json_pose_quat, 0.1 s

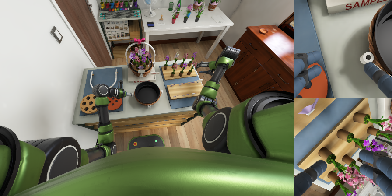R 612 -512 183, 48 44 -76, 32 72 62, 46, tips 0 -32 145, 12 31 147, -12 31 147. L 497 111 139, 51 -16 -84, -39 -92 -6, 61, tips 0 39 146, 12 -39 147, -12 -39 147. Base. Camera 96 -9 804, 45 -6 -89, -13 -99 0
{"right": {"position": [0.612, -0.512, 0.183], "rotation": [0.187, 0.235, 0.908, 0.292], "gripper": 0.046, "thumb": [0.000, -0.032, 0.145], "index": [0.012, 0.031, 0.147], "middle": [-0.012, 0.031, 0.147]}, "left": {"position": [0.497, 0.111, 0.139], "rotation": [0.026, 0.940, -0.198, 0.277], "gripper": 0.061, "thumb": [0.000, 0.039, 0.146], "index": [0.012, -0.039, 0.147], "middle": [-0.012, -0.039, 0.147]}, "base": [0.000, 0.000, 0.000]}

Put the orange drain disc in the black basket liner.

{"right": {"rotation": [0.186, 0.235, 0.908, 0.292], "thumb": [0.000, -0.032, 0.146]}, "left": {"position": [0.493, 0.180, 0.096], "rotation": [-0.002, 0.953, -0.148, 0.266], "gripper": 0.042, "thumb": [0.000, 0.031, 0.146], "index": [0.012, -0.031, 0.147], "middle": [-0.012, -0.030, 0.147]}}
